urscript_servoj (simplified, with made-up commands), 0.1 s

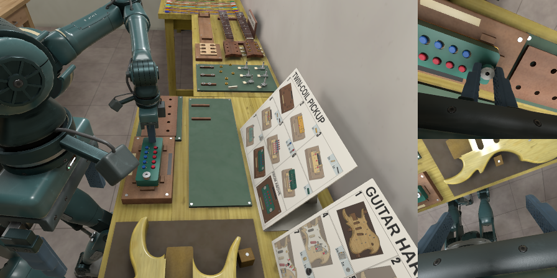R joints 145 48 -112 105 -50 102 -126, 364 -220 1163, 0 0 -100, 0 -100 0, 110. L joints 116 55 -117 131 -82 76 86, 338 200 922, 0 0 -100, -24 97 0, 19. Torso joints 345. Base. Camera 525 -386 1471, -2 73 -68, 100 7 5
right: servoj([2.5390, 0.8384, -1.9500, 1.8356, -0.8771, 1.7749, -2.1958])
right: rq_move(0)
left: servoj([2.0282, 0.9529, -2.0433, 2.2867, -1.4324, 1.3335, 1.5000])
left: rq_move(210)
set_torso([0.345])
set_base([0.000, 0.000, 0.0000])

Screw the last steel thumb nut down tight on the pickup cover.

right: servoj([2.5385, 0.8372, -1.9501, 1.8336, -0.8772, 1.7752, -2.1969])
left: servoj([2.0183, 0.9525, -2.0361, 2.2825, -1.4355, 1.3357, 0.9930])
left: rq_move(223)
set_base([0.000, 0.000, -0.0001])
